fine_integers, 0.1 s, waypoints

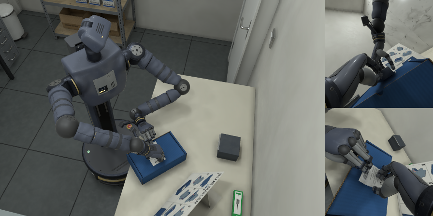R 539 -5 103, -3 -10 -99, 28 95 -11, 29, tips 15 25 124, 21 69 126, 4 69 126, -12 70 122, -27 71 109. L 482 21 114, 87 -14 -46, -45 13 -88, 0, tips 15 -43 122, 22 -52 124, 6 -51 124, -10 -43 56, -22 -42 51. Base. Camera 1076 -374 1437, -46 37 -81, 61 79 1
53887,-455,10322,-4500,-30869,1626,2943,1515,2454,12433,2130,6899,12560,425,6896,12556,-1236,6955,12160,-2713,7143,10919,48155,2108,11353,-13963,17261,-9969,0,1497,-4285,12175,2232,-5215,12441,569,-5127,12394,-1004,-4318,5584,-2181,-4157,5125,0,0,0

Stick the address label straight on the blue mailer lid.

53898,-510,8062,-4335,-30916,1521,2912,1527,2442,12435,2128,6904,12558,427,6901,12553,-1234,6960,12157,-2711,7160,10919,48158,2128,11351,-13901,17243,-9941,0,1714,-6616,11058,1832,-3116,11242,469,-3383,11137,-1017,-4347,5560,-2114,-4070,5214,32,1,3
